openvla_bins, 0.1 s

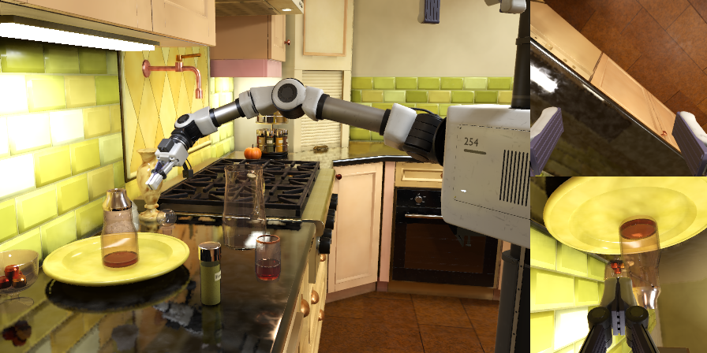R -301 19 1297, -36 74 -57, 88 6 -47, 0. L 222 -173 533, 0 98 20, 48 17 -86, 96. Camera 451, 0 -98 -20

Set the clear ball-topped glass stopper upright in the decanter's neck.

128 128 128 128 128 128 0 128 128 128 128 128 128 255
